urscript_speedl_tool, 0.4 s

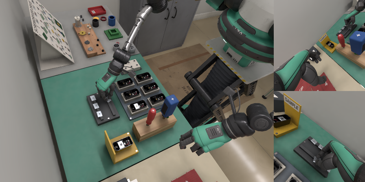R -57 756 505, 9 99 -13, -79 0 -61, 0, tips 14 37 124, 17 56 126, 7 44 68, -10 40 60, -21 40 54. L 259 585 231, 0 100 3, 98 0 20, 54, tips 15 -12 124, 23 -81 125, 6 -81 126, -10 -40 66, -21 -40 59. Base. Camera 1584, 9 80 59, 99 -11 0

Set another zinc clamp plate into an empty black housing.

speedl(in_tool([0.011, -0.014, -0.037, -0.01, 0.00, 0.04]), a=5) # right
rq_move(255) # right
set_thumb([0.000, 0.000, 0.000]) # right
set_index([0.000, 0.000, 0.000]) # right
set_middle([0.000, 0.000, -0.008]) # right
set_ring([0.000, 0.002, -0.005]) # right
set_little([-0.002, 0.002, -0.008]) # right
speedl(in_tool([0.000, 0.000, 0.000, 0.00, 0.00, 0.00]), a=5) # left
rq_move(112) # left
set_thumb([0.000, 0.000, 0.000]) # left
set_index([0.000, 0.000, 0.000]) # left
set_middle([0.000, 0.000, 0.000]) # left
set_ring([0.000, 0.000, 0.000]) # left
set_little([0.000, 0.000, 0.000]) # left
set_base([0.000, 0.000, 0.000])
